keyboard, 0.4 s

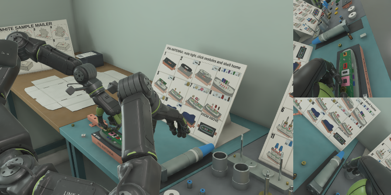R 16 489 825, 0 100 1, 69 0 73, 96, tips 15 -12 123, 21 106 124, 4 106 125, -13 107 122, -28 104 102. L -167 586 1076, -4 100 -1, -85 -2 52, 8, tips 18 -30 107, 18 -64 108, 6 -44 74, -10 -40 65, -22 -39 59. Base. Camera 641, -2 40 92, 100 6 0

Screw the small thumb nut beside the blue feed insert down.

R> s1 L> a2 f1 w1 i1 q28
